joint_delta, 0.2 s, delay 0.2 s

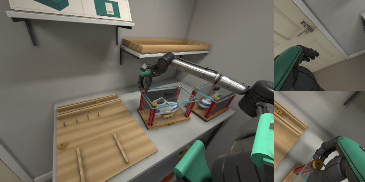R joints 121 92 -108 103 77 -61 23, 496 -479 172, -1 0 -100, 99 -15 -1, 15, tips 10 32 123, 25 60 124, 6 63 125, -10 40 59, -21 40 53. L joints 91 67 -39 116 80 -105 40, 444 286 371, 0 1 -100, -100 0 0, 96, tips 15 12 123, 21 -106 124, 4 -106 125, -13 -107 122, -28 -104 102. Torso joints 240. Base. Head -42 26. Camera 126 -61 495, 61 -60 -52, -66 -75 9

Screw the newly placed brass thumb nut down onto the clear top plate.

R465487530533394447711486t512524491i497491497m499489495r500501498l500501499 L500501500501500500500500 B500500500
